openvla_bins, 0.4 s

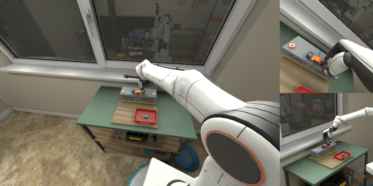R 25 -20 752, 0 73 68, 13 -68 73, 14, tips 21 43 177, 22 92 178, 10 63 99, -14 58 89, -30 58 80. Camera 644, 0 -73 -69

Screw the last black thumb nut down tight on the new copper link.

128 128 128 128 128 128 11 112 135 127 143 121 127 128 128 128 128 128 128 128 128 128
